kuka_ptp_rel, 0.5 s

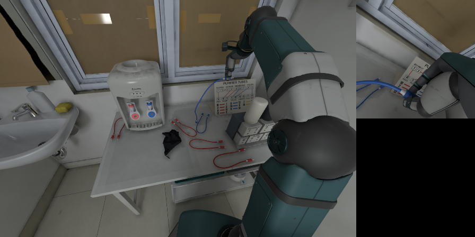R joints -6 14 60 69 0, 615 72 1168, 0 0 -100, 99 10 0, 2, tips 15 35 124, 16 58 126, 6 45 62. Torso joints 437. Base. Camera 22 190 1397, 73 15 -66, 20 -98 0

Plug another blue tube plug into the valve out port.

PTP_REL {A1 -0.37, A2 4.10, A3 -12.71, A4 8.35, A5 -0.01}
GRIP(0.0)
